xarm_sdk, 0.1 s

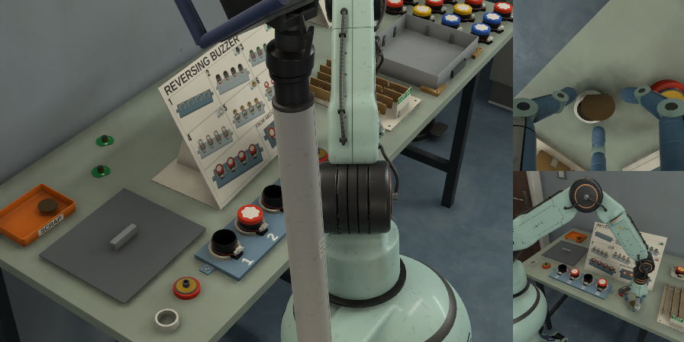R 237 -484 826, -1 -1 -100, 94 34 -1, 62, tips 0 -39 147, 34 20 146, -33 19 147. Base. Camera -493 927 1996, 45 -63 -62, -81 -59 1
arm.set_servo_cartesian([236.6, -484.3, 825.9, -179.5, 0.2, 109.6])
arm.set_gripper_position(368)
arm.move_thumb(0.0, -38.6, 146.8)
arm.move_index(33.7, 19.5, 146.3)
arm.move_middle(-33.5, 19.5, 146.7)
base.move(0.0, 0.0, 0.0)

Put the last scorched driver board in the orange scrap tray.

arm.set_servo_cartesian([236.6, -484.2, 826.9, -179.5, 0.3, 109.6])
arm.set_gripper_position(224)
arm.move_thumb(0.0, -25.3, 146.9)
arm.move_index(23.1, 13.2, 146.4)
arm.move_middle(-22.3, 13.1, 146.7)
